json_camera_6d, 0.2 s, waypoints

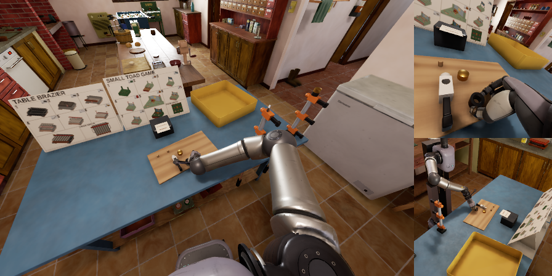R -95 123 734, -42 51 75, 24 -73 64, 13, tips 13 22 104, 13 58 105, 6 37 53, -8 34 48. Base. Head -15 49. Camera 657, 0 -66 -75
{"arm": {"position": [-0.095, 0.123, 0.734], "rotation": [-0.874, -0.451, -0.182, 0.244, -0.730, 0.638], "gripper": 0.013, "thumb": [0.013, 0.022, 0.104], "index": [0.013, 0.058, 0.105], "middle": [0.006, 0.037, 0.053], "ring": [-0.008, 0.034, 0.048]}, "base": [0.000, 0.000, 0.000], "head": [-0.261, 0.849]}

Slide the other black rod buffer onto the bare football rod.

{"arm": {"position": [-0.094, 0.118, 0.728], "rotation": [-0.874, -0.451, -0.180, 0.244, -0.729, 0.639], "gripper": 0.000, "thumb": [0.014, 0.034, 0.101], "index": [0.015, 0.047, 0.102], "middle": [0.006, 0.037, 0.053], "ring": [-0.008, 0.035, 0.047]}, "base": [0.000, 0.000, 0.000], "head": [-0.261, 0.848]}
